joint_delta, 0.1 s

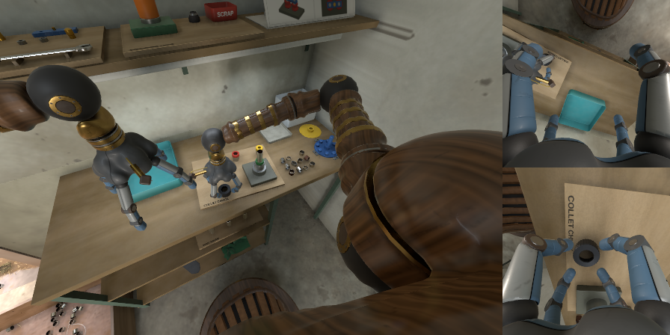R joints 42 89 -110 118 -100 73 -55, 568 -135 62, 0 0 -100, 68 -74 0, 74, tips 0 -47 179, 47 0 179, 0 46 178, -47 0 178. L joints 43 103 -79 131 -74 86 -116, 483 80 327, 2 -6 -100, -91 42 -4, 195, tips 0 110 179, 110 0 179, 0 -110 179, -110 0 179. Torso joints 366. Camera 105 -36 756, 56 -29 -77, -46 -89 0

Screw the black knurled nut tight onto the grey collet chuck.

R498488484493481490502494t500505500i495500500m500495500r504500500
